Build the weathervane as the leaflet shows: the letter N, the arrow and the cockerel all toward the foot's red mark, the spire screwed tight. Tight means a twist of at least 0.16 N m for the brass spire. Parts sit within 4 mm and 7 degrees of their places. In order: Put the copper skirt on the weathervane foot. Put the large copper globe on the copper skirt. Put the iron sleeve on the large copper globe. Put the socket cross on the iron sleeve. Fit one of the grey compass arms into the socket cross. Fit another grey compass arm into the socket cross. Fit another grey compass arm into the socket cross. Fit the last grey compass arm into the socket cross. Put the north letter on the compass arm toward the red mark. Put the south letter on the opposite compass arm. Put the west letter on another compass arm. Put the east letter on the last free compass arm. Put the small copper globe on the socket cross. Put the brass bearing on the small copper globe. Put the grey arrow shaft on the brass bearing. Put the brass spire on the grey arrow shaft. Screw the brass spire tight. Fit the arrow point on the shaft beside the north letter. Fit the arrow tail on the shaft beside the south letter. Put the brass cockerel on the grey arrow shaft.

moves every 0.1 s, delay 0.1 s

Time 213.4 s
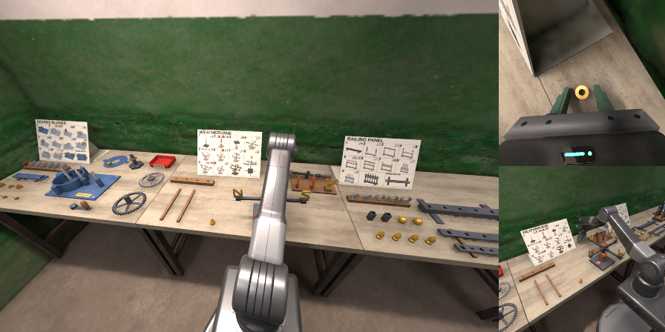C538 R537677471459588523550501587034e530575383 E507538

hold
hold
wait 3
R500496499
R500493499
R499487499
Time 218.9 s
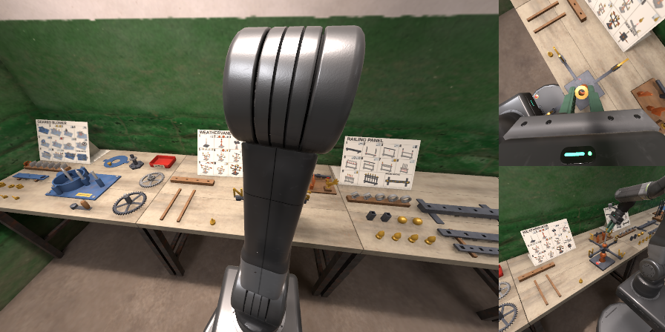C538 R525604379460588526555500584022e511506292 E507538

R499508501
R500507500
R500505499
R499502500
hold
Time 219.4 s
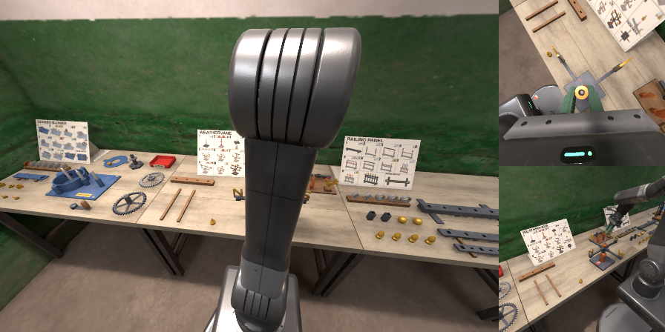C538 R525608379460588526555500584022e511506294 E507538

R499500500
R499500499
R500500498
R501500498
R502500499
hold
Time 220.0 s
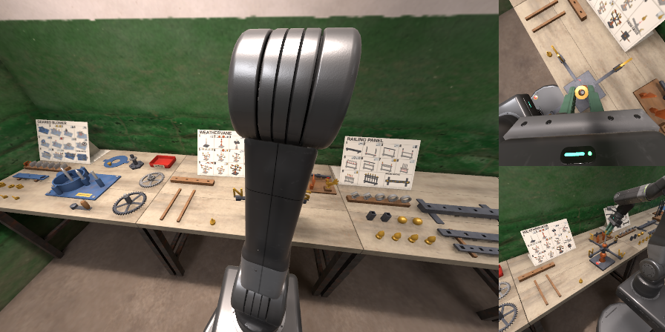C538 R525608379460588526555500584022e511506294 E507538

R500500501
hold
R499501501
hold
R499501500
